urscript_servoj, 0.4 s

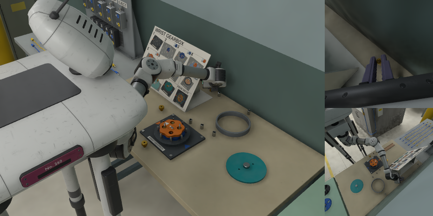R joints -38 102 119 68 115 62 -93, 964 221 30, 44 53 -72, 77 -64 0, 12. Torso joints 626. Base. Camera -136 -699 998, 50 61 -62, 76 -65 -2
servoj([-0.6718, 1.7729, 2.0840, 1.1806, 1.9994, 1.0862, -1.6280])
rq_move(228)
set_torso([0.626])
set_base([0.000, 0.000, 0.0000])

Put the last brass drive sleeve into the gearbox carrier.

servoj([-0.6896, 1.8278, 2.0477, 1.2064, 1.9587, 1.1143, -1.5861])
rq_move(255)
set_base([0.000, 0.000, 0.0001])
